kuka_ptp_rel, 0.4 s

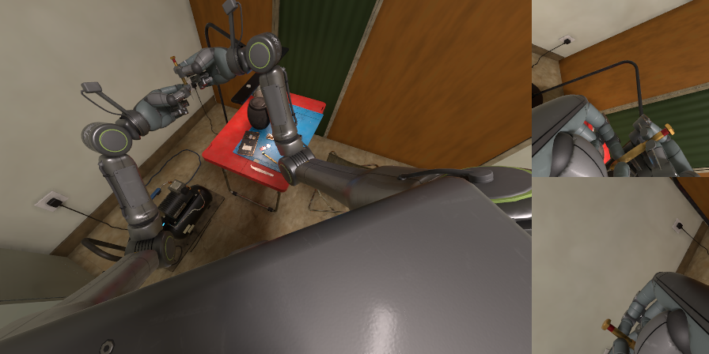R joints 45 2 112 47 -87 86, 652 46 396, -10 98 -14, 94 4 -34, 0, tips 21 45 127, 22 65 129, 8 54 74, -12 50 67, -26 49 61. L joints 29 2 121 46 -72 92, 638 14 357, 10 -99 12, -93 -5 37, 0, tips 22 -43 128, 23 -65 130, 8 -54 74, -12 -51 67, -26 -50 60. Torso joints 380. Camera 119 -23 654, 49 -18 -85, -33 -94 0

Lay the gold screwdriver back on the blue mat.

R: GRIP(0.2)
R: SET_ring({ring_x 0.4, ring_y 1.7, ring_z -0.4})
L: GRIP(3.4)
L: SET_thumb({thumb_x -0.2, thumb_y 6.4, thumb_z 1.2})
L: SET_index({index_x -0.1, index_y -6.9, index_z 1.5})
